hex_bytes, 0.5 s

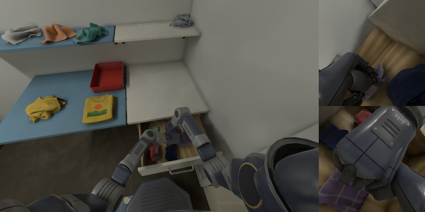R 99 775 369, 38 91 15, -90 40 -16, 0, tips 17 37 124, 21 50 126, 8 50 125, -13 47 122, -28 49 109. L 112 770 299, 35 91 22, -93 36 1, 0, tips 15 -42 124, 22 -54 126, 4 -48 126, -13 -47 122, -28 -49 109. Base. Head -10 52. Camera 1412, -1 79 61, 100 1 0

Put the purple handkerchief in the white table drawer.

8178E18AC800800800FFF8008008008008008008008008008008008008008008008438DE8CC800800800FFF800800800800800800800800800800800800800800800800800800800800
